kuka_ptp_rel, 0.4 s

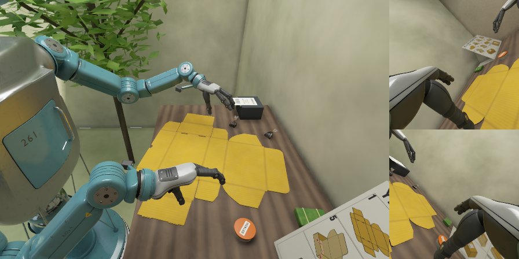R joints 30 13 -19 117 8 -62 12, 598 -129 144, 52 14 -84, 81 22 54, 96, tips 15 -12 123, 21 106 124, 4 106 125. L joints 50 25 -5 72 73 -60 -49, 686 262 144, 41 -35 -84, -64 55 -54, 96, tips 15 12 123, 21 -106 124, 4 -106 125. Torso joints 245. Base. Camera 583 -428 562, 0 80 -60, 100 1 1

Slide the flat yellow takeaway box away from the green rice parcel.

R: PTP_REL {A1 -0.19, A2 0.36, A3 0.33, A4 0.07, A5 0.52, A6 0.26, A7 -0.04}
L: PTP_REL {A1 -0.02, A2 -0.11, A3 -0.25, A4 0.50, A5 -0.47, A6 0.09, A7 0.56}
SET_base({forward 7.8, left 66.9, turn_left -0.11})
